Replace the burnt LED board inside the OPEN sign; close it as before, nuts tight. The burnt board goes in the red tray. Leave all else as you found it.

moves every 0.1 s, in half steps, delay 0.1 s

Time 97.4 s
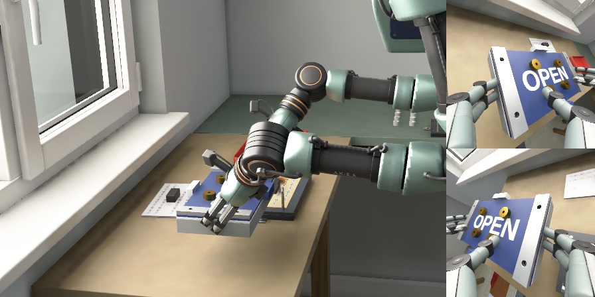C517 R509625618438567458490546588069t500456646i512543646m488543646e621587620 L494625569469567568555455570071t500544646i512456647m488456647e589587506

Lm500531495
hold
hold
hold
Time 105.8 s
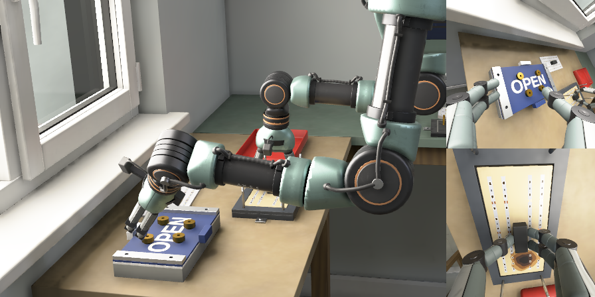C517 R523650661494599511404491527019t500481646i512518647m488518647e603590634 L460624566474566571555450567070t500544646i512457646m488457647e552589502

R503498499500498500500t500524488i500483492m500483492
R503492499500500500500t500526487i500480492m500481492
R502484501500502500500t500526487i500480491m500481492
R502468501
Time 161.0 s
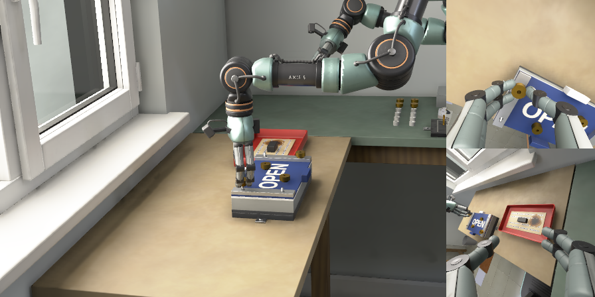C517 R560609773440566454489550586069t500456645i512543647m488542646e671587784 L504637637500600500486500599016t500516645i512484646m488483646e584574627

L504506501500548500500
L504504501500578500500
L504500501500560500500t500491497i500509497m500506498
hold
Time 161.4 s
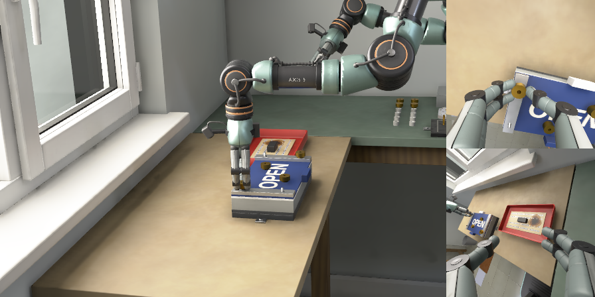C517 R560609773440566454489550586069t500456645i512543647m488542646e671587784 L504638637500600500518500598016t500516645i512484646m488483646e584574628

L504500501500504500500t500490496i500510496m500507498
Lt500488495i500511496m500508498
Lt500491496i500509497m500506498
Lt500497499i500503499m500502499
L504498501500502500500t500501500i500499500m500499500
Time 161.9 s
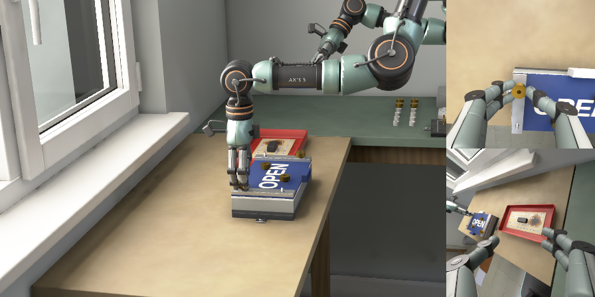C517 R560609773440566454489550586069t500456645i512543647m488543646e671587784 L504638636500600500527500596015t500516645i512484646m488483646e584574628

L504498501500504500500t500502500i500498500m500498500
L497498501t500504500i500497500m500497500
L466496507i500497500m500497500
L438494508500496500500m500497500
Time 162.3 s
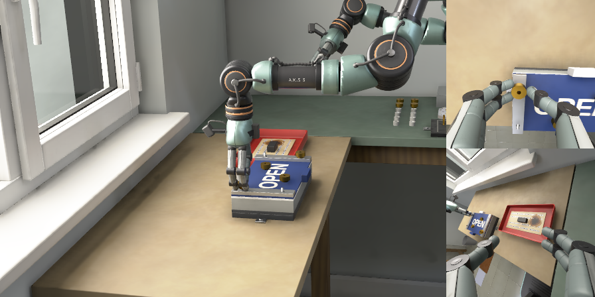C517 R560609773440566454489550586069t500456645i512543647m488542646e671587784 L504638637500600500529500596021t500519645i512481646m488481646e583574628

L461494495
L511496474t500502500m500500501
L556496460
L584496466
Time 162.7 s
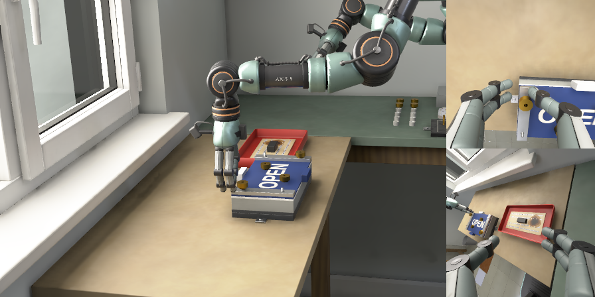C517 R559609774440566454489550586069t500456645i512543647m488542646e671587784 L499638634500600500527500596025t500521645i512479646m488479646e577572631

L590500491
L565498520t500492498
L512498540
L460500543t500499500
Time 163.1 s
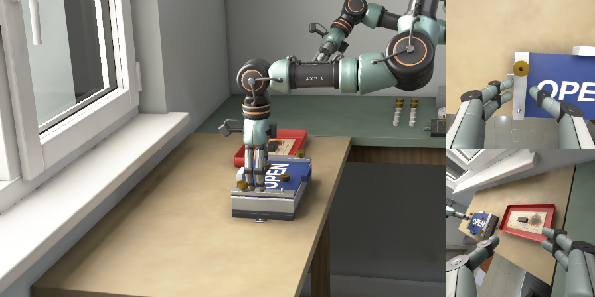C517 R560608773440566454489550586069t500456645i512543647m488542646e671587784 L514638634499600500527500596027t500523645i512479646m488479647e591572620

L428500543m500499500
L415496538
L432498513i500510498
L459498484i500504499m500510498
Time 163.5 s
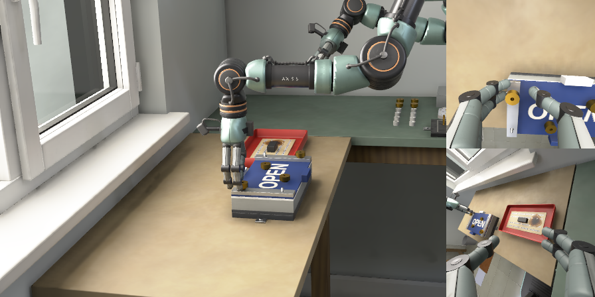C517 R560609773440566455489550586069t500456645i512543647m488542646e671587784 L499638641500600500527500596031t500522645i512477647m488471648e580575633

L494496462i500501500
L525494458
L559498457m500501500
L581498467
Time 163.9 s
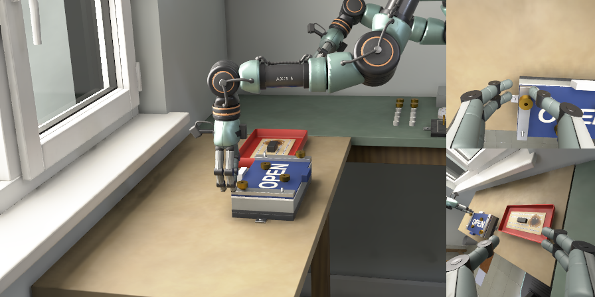C517 R560609773440566454489550586069t500456645i512543647m488542646e671587784 L500637634499600501528499596030t500526646i512479646m488479646e580572628

L587502492t500497499
L565498520t500491498m500499500
L513498541t500497499
L462498542t500499500
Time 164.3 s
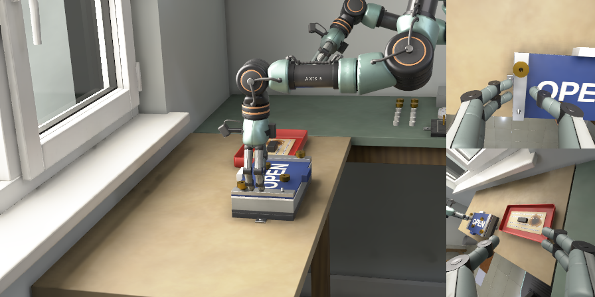C517 R560609773440566454489550586069t500456645i512543647m488542646e671587784 L513638635500600500527500596027t500523645i512479647m488479647e591572620

L431500542
L415498538
L432498513i500509498m500501500
L458496486m500510498
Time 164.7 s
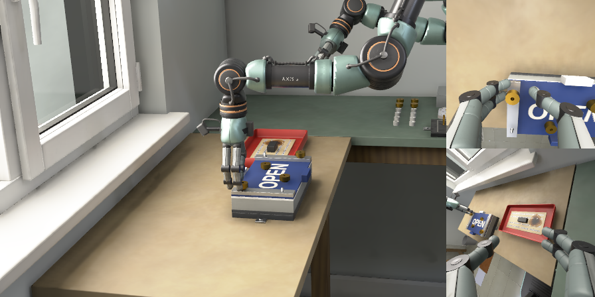C517 R560609773440566455489550586069t500456645i512543647m488542646e671587784 L499638641500600500527500596031t500522645i512477647m488471648e580575633

L494496462i500501500m500505499
L526496456m500502500
L559498457
L581498467
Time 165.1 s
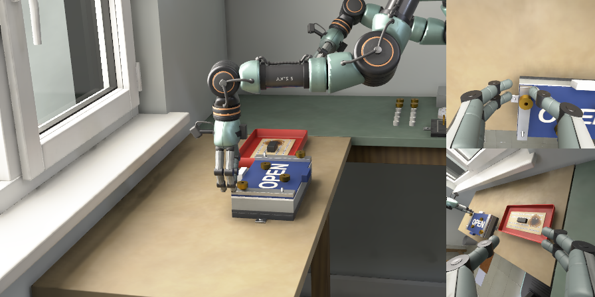C517 R560609774440566454489550586069t500456645i512543647m488542646e671587784 L499638634500600500527500596027t500522645i512479647m488479646e577572631

L587502492
L562498523t500491498
L512498540t500497499
L464498543t500499500
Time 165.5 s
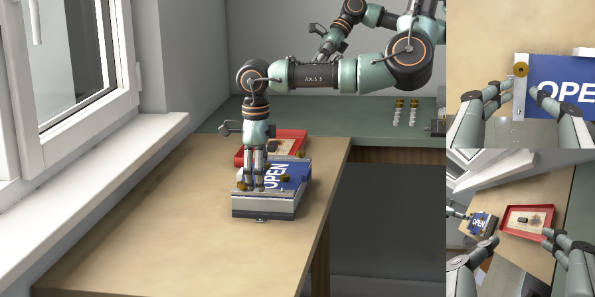C517 R560609773440566454489550586069t500456645i512543647m488542646e671587784 L514638635500600500528500596026t500522645i512479647m488479647e591572620

L429498541t500501500
L415498538
L432500513i500510498
L459498484i500503499m500510498
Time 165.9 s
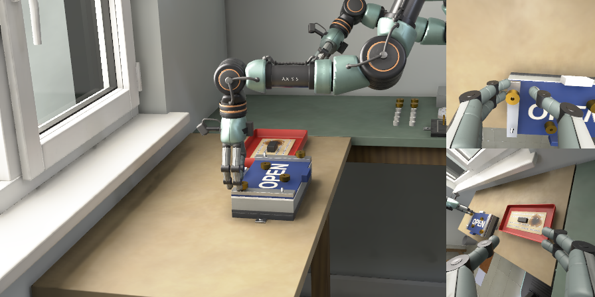C517 R560609773440566455489550586069t500456645i512543647m488542646e671587784 L499638641500600500527500596031t500523645i512477647m488472648e580575633

L494496462
L525494458m500501499
L561498458
L581498467m500499500
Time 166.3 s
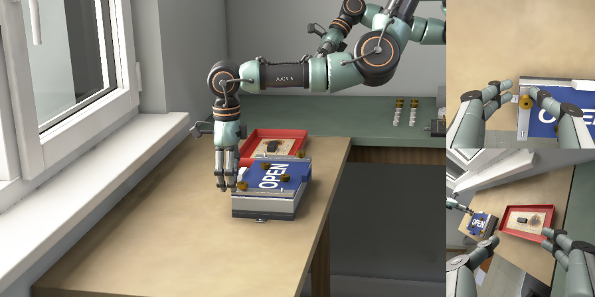C517 R560609774440566454489550586069t500456645i512543647m488542646e671587784 L499638634500600500527500596027t500523645i512479646m488479646e577572631

L587502492
L567498519t500491498
L534498524t500497499
Lt500499500
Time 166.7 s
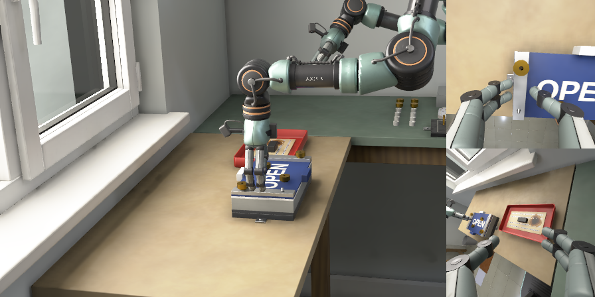C517 R560609773440566454489550586069t500456645i512543647m488542646e671587784 L514638634499600500527500596027t500523645i512479646m488478646e592572620

L501500504
hold
L499498504
L480496516
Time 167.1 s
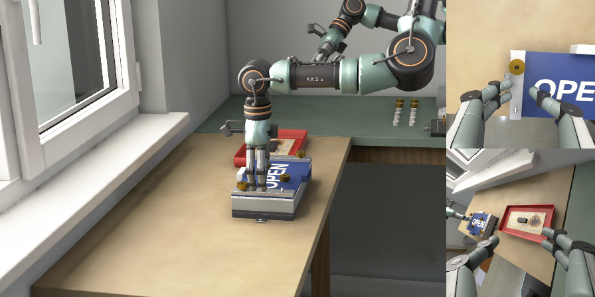C517 R559609773440566454489550586069t500456645i512543647m488542646e671587784 L514638635500600500527500596027t500523645i512479646m488478646e592572620

L455496531
L432498538
L417498539
L432498513i500510498m500501500
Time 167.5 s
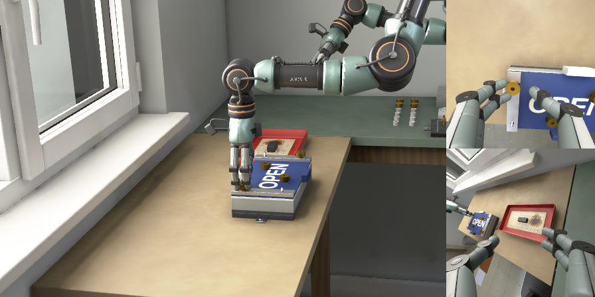C517 R560609773440566455489550586069t500456645i512543647m488542646e671587784 L504638639501600500527500596033t500523645i512473647m488472647e584575629

L454498486i500504499m500510498
L492498461i500501500m500506499
L527496459m500502499
L561496458m500501500
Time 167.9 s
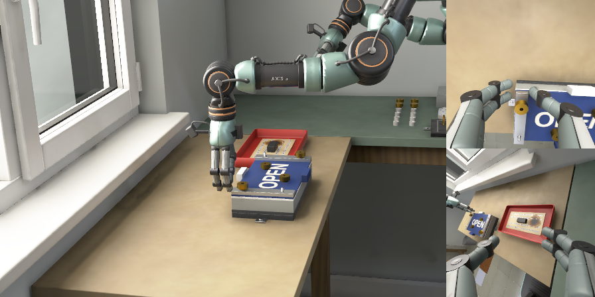C517 R559609774440566454489550586069t500456645i512543647m488542646e671587784 L496638636501600500528500596027t500523645i512479646m488479646e575573634

L581498467m500499500
L585502493
L562498523t500491498
L512498540t500497499
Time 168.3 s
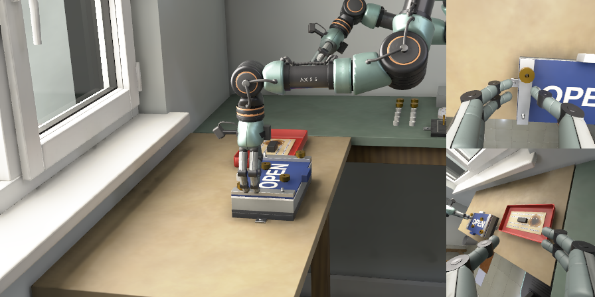C517 R560609773440566454489550586069t500456645i512543647m488542646e671587784 L512638633500600500527500596028t500524646i512479646m488478646e589572621

L463500540t500499500
L431498542
L417496539
L432498513i500510498m500501500
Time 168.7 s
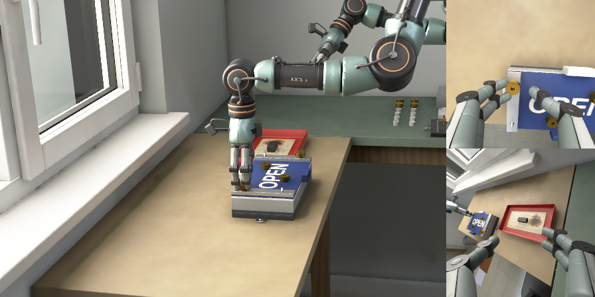C517 R560609773440566454489550586069t500456645i512543647m488542646e671587784 L504638639501600499527500596033t500522645i512473647m488472647e584575629

L457498485i500504499m500511498
L494498462i500501500m500505499
L526496456m500502500
L559496457
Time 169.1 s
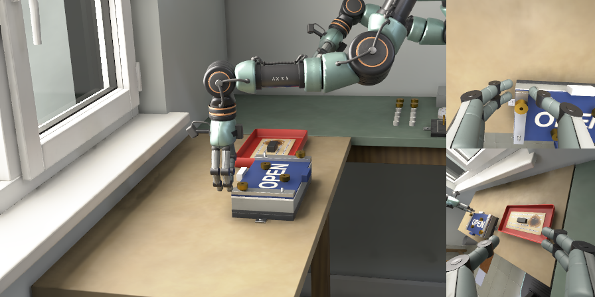C517 R559609774440566454489550586069t500456645i512543647m488542646e671587784 L498638635500600500527500596026t500522645i512479646m488479646e577572631

L581498467
L587502494
L564500522t500491498
L512498540t500497499
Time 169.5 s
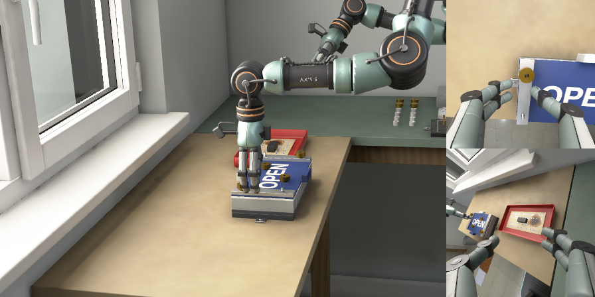C517 R560609773440566454489550586069t500456645i512543647m488542646e671587784 L512638633500600500527500596028t500524646i512479647m488479646e589572621

L463498540t500499500
L429500541t500501500
L415498538
L432496513i500510498
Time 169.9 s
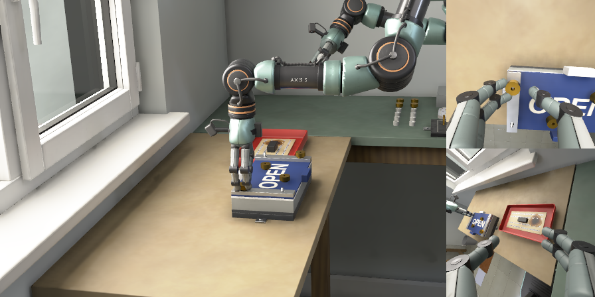C517 R560609773440566454489550586069t500456645i512543647m488542646e671587784 L505639639502600499526500596032t500522645i512473648m488473648e584575629

L454496486i500504499m500510498
L493498464i500501500
L525496458m500501500
L559496457
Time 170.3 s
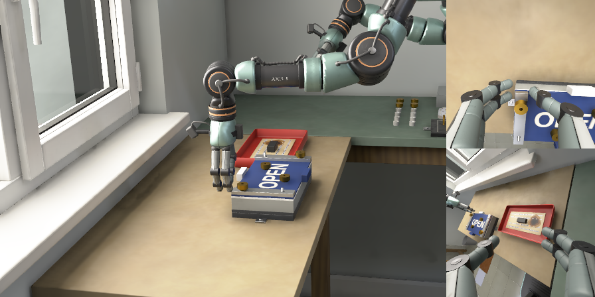C517 R559609774440566454489550586069t500456645i512543647m488543646e671587784 L496638637501600500527500596027t500523645i512479646m488479646e575573634

L582496465
L589502493
L567504521t500491499
L512500540t500497500
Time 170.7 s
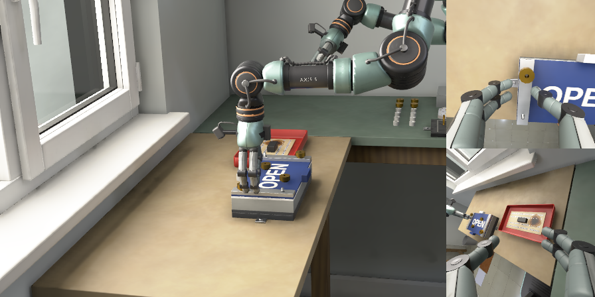C517 R560609773440566454489550586069t500456645i512543647m488542646e671587784 L512638633500600500527500596029t500524645i512479647m488478647e589572621

L466498537
L452498515
L456496493
L476498490i500506498
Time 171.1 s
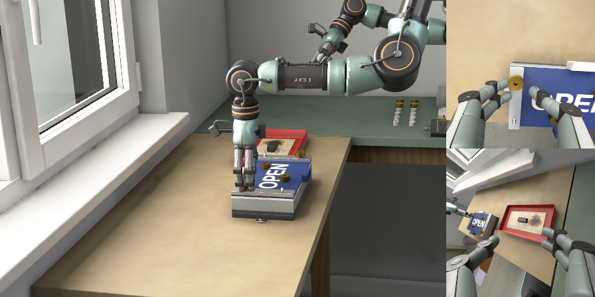C517 R560609773440566454489550586069t500456645i512543647m488542646e671587784 L505638637500600500527500596028t500522646i512476647m488478647e584574627

L496498494i500503499
Li500501500
hold
hold
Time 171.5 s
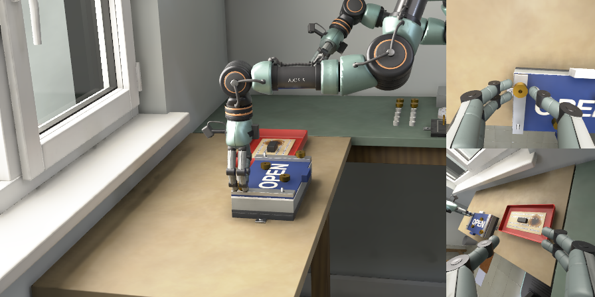C517 R560609773440566454489550586069t500456645i512543647m488542646e671587784 L504638636500600500527500596027t500522646i512479647m488478647e583574628

hold
Lt500495500i500505500m500505500
L502498501500502500500
L502498501500504500500t500495500i500506500m500505500
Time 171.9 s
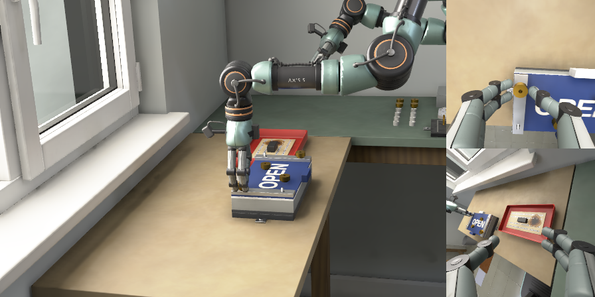C517 R560609773440566454489550586069t500456645i512543647m488543646e671587784 L504638636500600500528500596023t500520646i512480647m488480647e583574628

L502498501500510500500t500500499i500506500m500506500
L503498499500546500500i500506500m500505500
L503498499499586502500t500498499i500501499m500501499
L502498501499604502500t500492498i500503498m500502498
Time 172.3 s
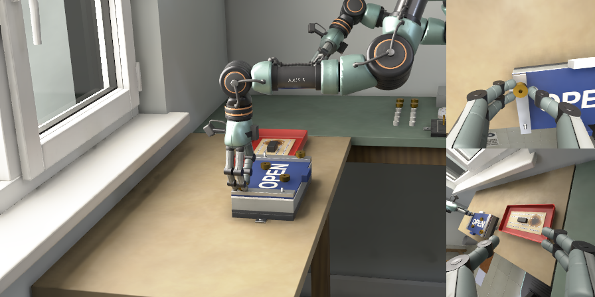C517 R560609773440566454489550586069t500456645i512543647m488542646e671587784 L504638636500600500551500586018t500521645i512485647m488486647e583574628

L501498503500608500500t500488497i500506497m500504498
L502496501498608499500i500508497m500505498
L500496500499608502500t500488496i500508497m500506498
L499496502500610500500t500488495i500510496m500506498
